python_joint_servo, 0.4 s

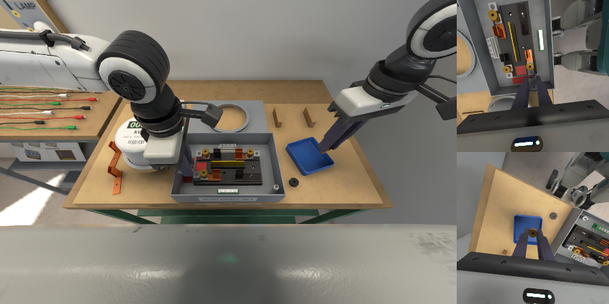R joints 114 64 -106 122 102 -89 -138, 373 -267 140, 0 0 -100, -27 96 0, 22. L joints 101 36 -95 128 98 -85 2, 321 104 115, 1 -1 -100, -100 -1 -1, 19. Torso joints 337. Base. Head 0 57. Camera 140 0 472, 54 0 -84, 0 -100 0
right.servo_j([1.983, 1.108, -1.845, 2.132, 1.779, -1.555, -2.417])
right.gripper.move(0.022)
left.servo_j([1.768, 0.626, -1.651, 2.237, 1.712, -1.491, 0.039])
left.gripper.move(0.019)
torso.move(0.337)
base.move(0.000, 0.000, 0.000)
head.move(-0.001, 1.002)

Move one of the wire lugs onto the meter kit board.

right.servo_j([1.981, 1.106, -1.848, 2.141, 1.765, -1.552, -2.406])
right.gripper.move(0.000)
left.servo_j([1.738, 0.905, -1.722, 2.337, 1.630, -1.486, -0.140])
left.gripper.move(0.000)
torso.move(0.339)
head.move(-0.002, 1.000)
